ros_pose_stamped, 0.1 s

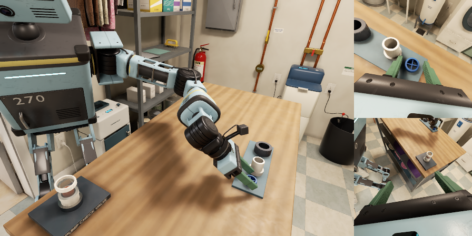R 401 -232 1111, 7 76 -64, 93 18 31, 110. L 662 530 882, 44 63 -64, 82 -57 1, 54. Base. Camera 971 118 1328, -78 40 -49, 43 90 5
right_pose: {position: {x: 0.4015, y: -0.2323, z: 1.1107}, orientation: {x: -0.525, y: -0.738, z: -0.365, w: 0.214}}
right_gripper: {position: 0.1100}
left_pose: {position: {x: 0.6619, y: 0.5303, z: 0.8820}, orientation: {x: -0.802, y: -0.421, z: -0.377, w: 0.194}}
left_gripper: {position: 0.0543}
base: {forward: 0.0000, left: 0.0000, turn_left: 0.000}

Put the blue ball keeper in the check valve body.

left_pose: {position: {x: 0.6619, y: 0.5302, z: 0.8822}, orientation: {x: -0.802, y: -0.421, z: -0.377, w: 0.194}}
left_gripper: {position: 0.0177}
base: {forward: -0.0001, left: -0.0003, turn_left: 0.000}
